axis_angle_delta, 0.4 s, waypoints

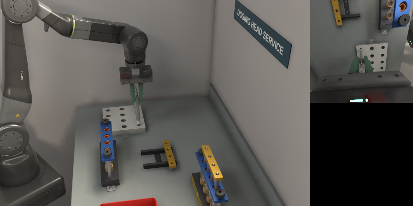R 471 -184 140, 0 0 -100, -83 56 0, 15. Camera -255 -1082 809, 58 64 -51, 73 -68 -2

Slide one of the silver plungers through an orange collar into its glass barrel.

position: -7.1 -1.8 8.7; gripper: 0.0
